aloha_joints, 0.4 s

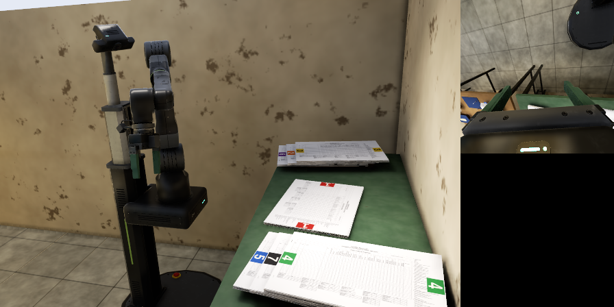R joints 64 9 91 -3 64 -60, 183 -417 1121, 8 -26 -96, 6 96 -26, 110. Torso joints 433. Base. Camera 777 -1440 1562, -28 90 -33, 96 28 -6
[1.111, 0.164, 1.585, -0.046, 1.118, -1.048, 1.00, 0.433, 0.000, 0.000, 0.000]

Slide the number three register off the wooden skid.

[0.883, 0.074, 1.697, -0.063, 0.947, -0.789, 1.00, 0.433, 0.000, 0.000, 0.000]
